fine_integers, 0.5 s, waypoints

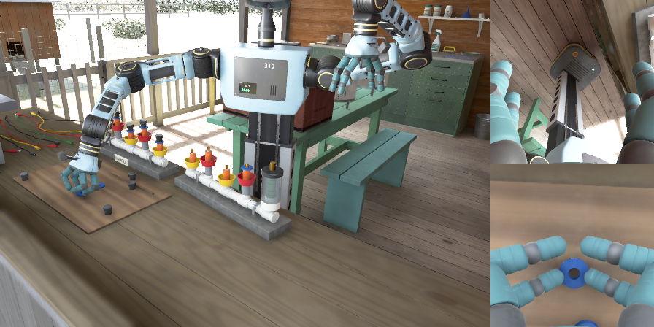R 602 -439 899, 44 -15 -89, -32 -95 0, 10, tips 19 -12 106, 19 14 106, -19 19 109, -19 -16 109. L 349 339 1254, 0 0 -100, 64 -77 0, 112, tips 19 66 131, 19 -66 131, -19 -66 131, -19 66 131. Base. Camera 1413 355 1465, -88 -27 -40, -31 95 3
60195,-43892,89943,29373,-4813,7193,1012,1862,-1206,10636,1857,1426,10570,-1857,1929,10855,-1857,-1608,10885,34920,33900,125431,29527,10726,15,11170,1856,6610,13105,1857,-6605,13106,-1857,-6606,13105,-1857,6613,13102,0,0,0

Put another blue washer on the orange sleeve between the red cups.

60229,-43867,92175,29380,-4805,7194,974,1861,-1276,10695,1857,1401,10553,-1857,1305,10520,-1857,-950,10516,34900,33904,125434,29575,10670,-54,11170,1856,6610,13104,1857,-6605,13106,-1857,-6606,13105,-1857,6614,13101,-43,-37,-2
